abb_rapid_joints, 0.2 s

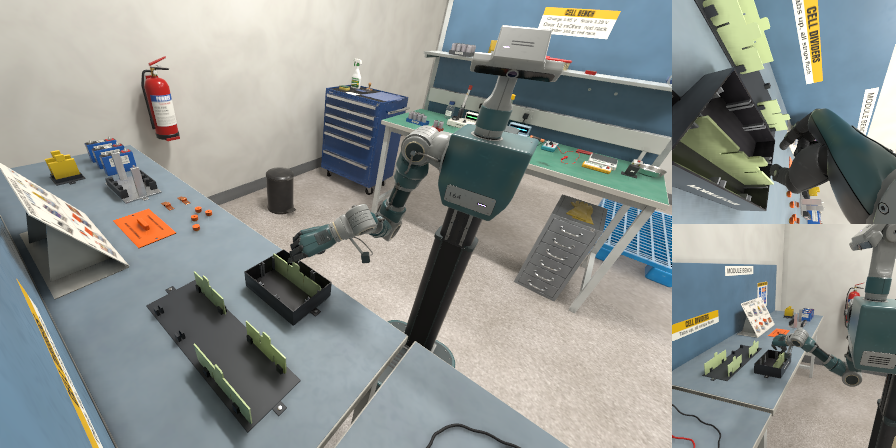R joints -7 12 2 133 -29 -78 -4, 435 -335 120, 10 -64 -76, 96 -14 24, 12, tips 15 28 124, 15 67 125, 6 43 71, -10 40 62, -21 39 56. Torso joints 766. Base. Camera 962 123 720, -70 -44 -56, -58 81 8
MoveAbsJ [-6.7,11.6,2.5,132.6,-29.1,-78.4,-3.8], vmax, fine, tool0;
g_MoveTo 12.3;
Set_thumb [15.1,27.9,124.1];
Set_index [15.2,67.1,125.4];
Set_middle [6.4,43.2,70.6];
Set_ring [-10.0,40.1,62.3];
Set_little [-21.5,39.4,56.1];
Set_torso [765.9];
Set_base [0.0,0.0,0.0];

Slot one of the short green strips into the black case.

MoveAbsJ [2.4,13.3,-2.3,127.8,-28.6,-84.0,-2.1], vmax, fine, tool0;
g_MoveTo 12.7;
Set_thumb [15.1,27.2,124.2];
Set_index [15.1,66.3,125.3];
Set_middle [6.4,43.2,72.5];
Set_ring [-9.8,40.0,65.3];
Set_little [-21.5,39.5,57.8];
